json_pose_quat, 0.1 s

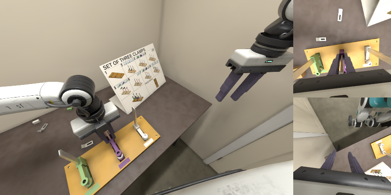R 339 -370 1068, 0 0 -100, 15 99 0, 50. L 352 94 917, -1 -1 -100, 44 -90 0, 20. Base. Camera 149 -18 1337, 68 -15 -72, -22 -97 0
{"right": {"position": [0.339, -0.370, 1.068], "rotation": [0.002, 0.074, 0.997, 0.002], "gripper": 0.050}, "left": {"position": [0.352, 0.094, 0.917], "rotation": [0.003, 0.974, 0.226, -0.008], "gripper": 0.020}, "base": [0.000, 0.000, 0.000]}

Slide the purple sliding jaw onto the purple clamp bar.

{"left": {"position": [0.352, 0.093, 0.905], "rotation": [0.004, 0.974, 0.226, -0.008], "gripper": 0.000}}
